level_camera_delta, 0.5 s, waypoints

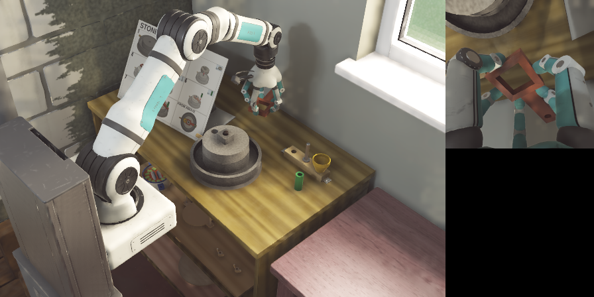R 127 1055 1434, 0 100 0, 53 0 85, 58, tips 0 -46 147, 35 -6 145, 19 26 144, -19 26 144, -36 -6 145. Base. Camera 1199, 0 66 76, 100 0 0

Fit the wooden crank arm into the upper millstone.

R459480452500591500485t500537483i456501474m481473482r521474482l544499475
